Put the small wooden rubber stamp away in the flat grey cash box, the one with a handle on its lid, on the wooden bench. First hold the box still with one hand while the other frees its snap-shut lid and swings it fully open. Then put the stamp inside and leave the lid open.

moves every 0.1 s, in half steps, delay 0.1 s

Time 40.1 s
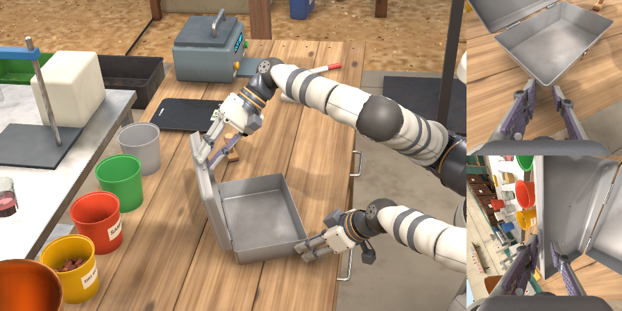C536 R466708531434564461566574510024e554674507 L521756506442571540557500582030e589695429

R474510500
R486506502
hold
R500500502500500500500
hold
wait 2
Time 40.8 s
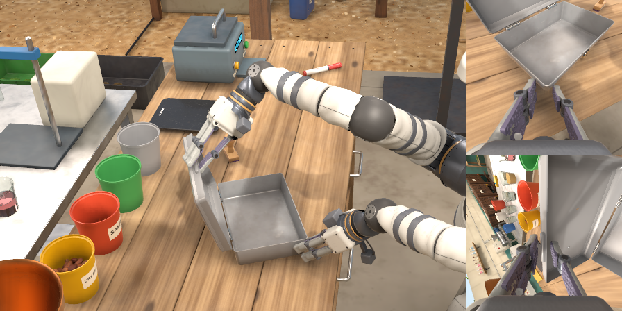C536 R461709530434564461566574510024e550675509 L520756506442571540557500582030e589695429

R515488516500500500518 L508486497500500500515
R530478536502500500540 L518468487500500500534
R542474560511498492540e504480524 L528452475e527472465
R541484576520496485540e489486534 L533444468500500500540e532472458
R533498592527494479540e477492546 L532442460
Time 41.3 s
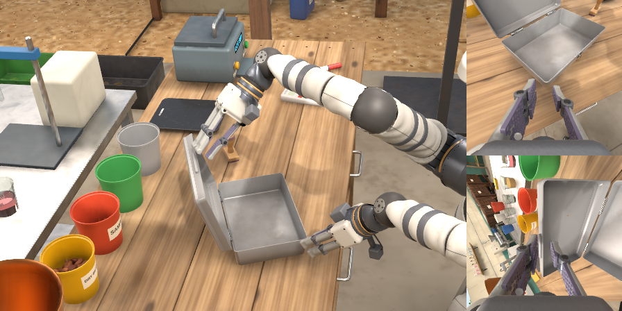C536 R467706539436568463568572514027e552672511 L524749503442571540557500582031e592691426

R529508603529494477535e472496553 L530438459
R525518605527496477500e467502558 L529442453
R519520606527496479500e469506558 L525442451
R517528605525496482500e467512556 L519452454
R515534605525496482500 L514462461
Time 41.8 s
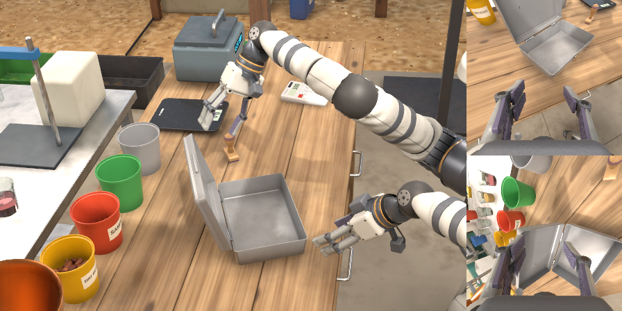C536 R474709565452585479579552532070e545672525 L532734492441570540557500582070e603684415

R511538604525496482500 L507472468
R508544602527496479500 L504484477
R508550598529496479500 L502492488
R507554592529494479500e466542540
R505558582529494479500e466550528
